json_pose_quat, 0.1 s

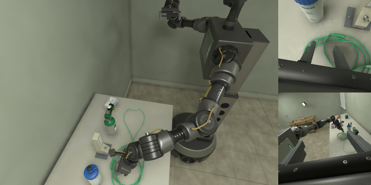R 398 -72 500, -10 99 -7, 99 10 -4, 110. L 538 757 75, 46 11 -88, -2 -99 -13, 45. Camera 394 1014 861, 13 -70 -70, -98 -19 1
{"right": {"position": [0.398, -0.072, 0.500], "rotation": [0.516, -0.502, -0.532, -0.446], "gripper": 0.110}, "left": {"position": [0.538, 0.757, 0.075], "rotation": [0.062, -0.970, 0.025, -0.233], "gripper": 0.045}}

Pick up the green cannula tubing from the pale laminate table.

{"right": {"position": [0.397, -0.072, 0.500], "rotation": [0.516, -0.501, -0.532, -0.446]}, "left": {"position": [0.540, 0.758, 0.070], "rotation": [0.067, -0.969, 0.026, -0.235]}}
